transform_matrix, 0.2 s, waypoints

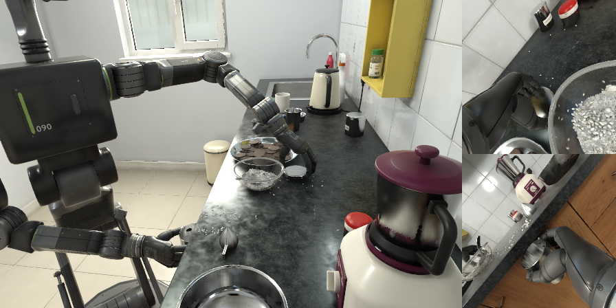R 363 220 854, 3 100 -9, 100 -3 0, 68, tips 15 6 124, 20 88 125, 4 89 125, -13 89 121, -28 89 109. L 381 602 934, 5 2 -100, -91 -41 -5, 72, tips 15 -2 124, 22 -89 125, 4 -89 125, -13 -82 121, -28 -84 109. Camera 980 -40 1410, -76 50 -42, 57 82 -6
right matrix: 0.000 0.999 0.035 0.363 0.088 -0.035 0.995 0.220 0.996 0.003 -0.088 0.854; gripper: 0.068; thumb: 0.015 0.006 0.124; index: 0.020 0.088 0.125; middle: 0.004 0.089 0.125; ring: -0.013 0.089 0.121; little: -0.028 0.089 0.109
left matrix: 0.406 -0.913 0.048 0.381 -0.914 -0.405 0.019 0.602 0.002 -0.051 -0.999 0.934; gripper: 0.072; thumb: 0.015 -0.002 0.124; index: 0.022 -0.089 0.125; middle: 0.004 -0.089 0.125; ring: -0.013 -0.082 0.121; little: -0.028 -0.084 0.109

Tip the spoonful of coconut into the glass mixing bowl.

right matrix: 0.001 0.999 0.035 0.363 0.088 -0.035 0.996 0.220 0.996 0.002 -0.088 0.855; gripper: 0.053; thumb: 0.015 0.027 0.122; index: 0.020 0.077 0.125; middle: 0.004 0.083 0.124; ring: -0.012 0.086 0.121; little: -0.028 0.090 0.109
left matrix: 0.406 -0.913 0.048 0.381 -0.914 -0.406 0.018 0.602 0.003 -0.051 -0.999 0.934; gripper: 0.057; thumb: 0.016 -0.034 0.122; index: 0.021 -0.071 0.124; middle: 0.004 -0.080 0.125; ring: -0.013 -0.079 0.121
